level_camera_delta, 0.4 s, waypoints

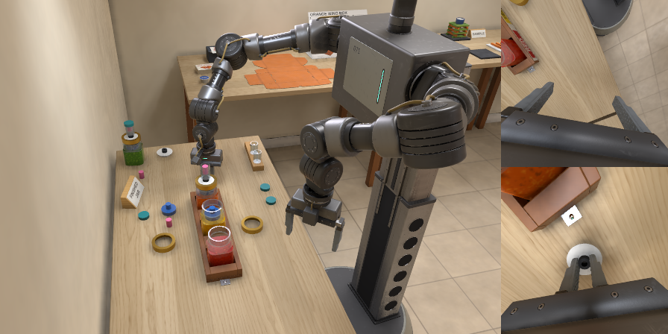R -148 950 1298, 0 100 0, -99 0 11, 20. L 162 740 770, 0 100 0, 89 0 -46, 110. Base. Camera 1832, 1 57 82, 100 -1 0

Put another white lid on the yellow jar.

R528420479500490499496 L500500500
